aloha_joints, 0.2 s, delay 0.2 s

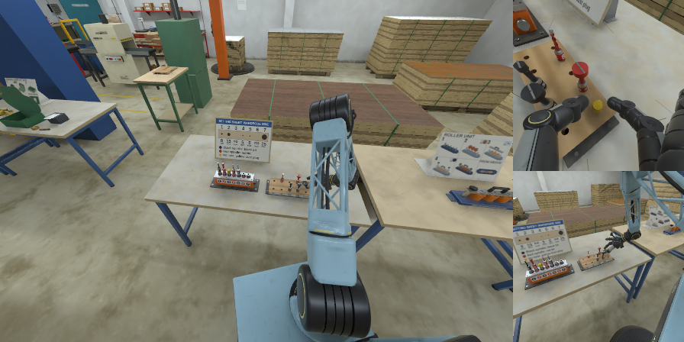R joints 16 56 -31 113 -76 -68 114, 684 -285 74, 66 38 -65, 53 -84 5, 29, tips 0 -28 176, 30 125 157, 0 25 178, -30 125 157. Torso joints 604. Camera 19 187 908, 69 -14 -71, -20 -98 0
[0.287, 0.970, -0.537, 1.964, -1.328, -1.180, 1.984, 0.19, 0.000, -0.028, 0.176, 0.030, 0.125, 0.157, 0.000, 0.025, 0.178, -0.030, 0.125, 0.157, 0.604]

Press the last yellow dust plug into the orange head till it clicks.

[0.295, 0.999, -0.523, 1.953, -1.307, -1.180, 1.963, 0.02, 0.000, -0.021, 0.176, 0.030, 0.125, 0.157, 0.000, 0.015, 0.177, -0.030, 0.124, 0.158, 0.604]
